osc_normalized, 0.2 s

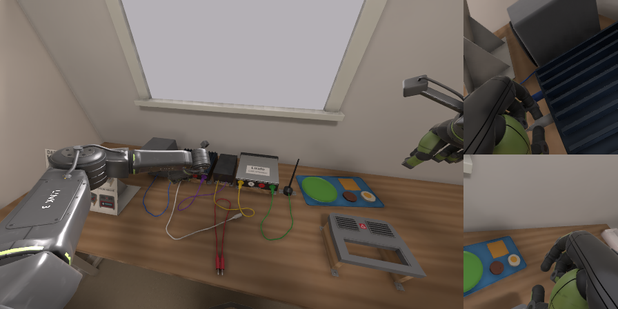R 459 -342 1035, 17 4 -98, 71 -70 10, 10, tips 17 29 107, 17 65 108, 6 43 74, -10 40 66, -22 39 59. L 533 325 756, 19 10 -98, -2 -99 -10, 0, tips 14 -37 105, 18 -58 108, 6 -44 63, -10 -42 56, -22 -41 51. Base. Head 11 38. Camera 102 16 1272, 78 15 -61, 19 -98 0

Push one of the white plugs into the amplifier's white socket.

[-0.002, -0.001, 0.001, 0.000, 0.000, 0.000, 0.80, 0.000, 0.000, 0.000, 0.000, 0.000, 0.000, 0.000, 0.000, 0.000, 0.000, 0.000, 0.000, 0.000, 0.000, 0.000, 0.000, 0.000, 0.000, 0.000, 0.000, 0.000, 1.00, 0.000, 0.000, 0.000, 0.000, 0.000, 0.000, 0.000, 0.000, 0.000, 0.000, 0.000, 0.000, 0.000, 0.000, 0.000, 0.000, 0.000, 0.000, 0.000, 0.000]
